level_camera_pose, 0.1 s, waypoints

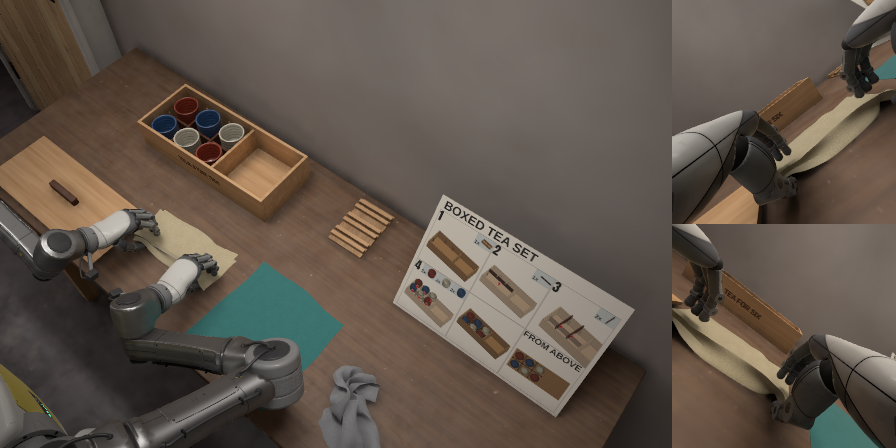R -349 1275 720, 24 91 35, 50 -42 76, 34, tips 15 26 133, 25 76 135, 7 76 135, -11 77 131. L -493 1275 830, 30 91 29, -64 42 -65, 33, tips 15 -26 134, 24 -76 136, 7 -76 135, -11 -77 132. Base. Camera 1300, -2 83 56, 100 2 0
R413819430524591535550458576034t500500500i500500500m500500500r500500500 L377819458530591529436542435033t500500500i500500500m500500500r500500500 B500500500

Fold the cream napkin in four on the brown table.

R412818429523591535550458576038t499495501 L376818457530591529436542435036t499504501 B500499500
